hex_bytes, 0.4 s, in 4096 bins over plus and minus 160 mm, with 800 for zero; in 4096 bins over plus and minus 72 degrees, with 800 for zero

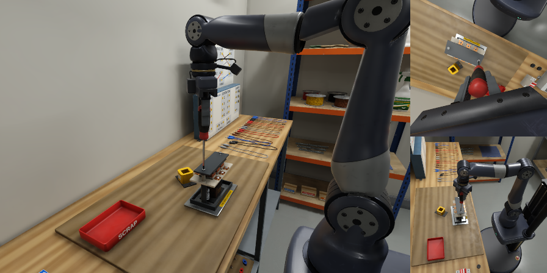R -6 172 586, -1 100 1, 22 1 -97, 33. Base. Camera 489, 0 36 93, 100 1 0

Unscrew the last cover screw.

7F17E47FE80980A26EFFE800800800
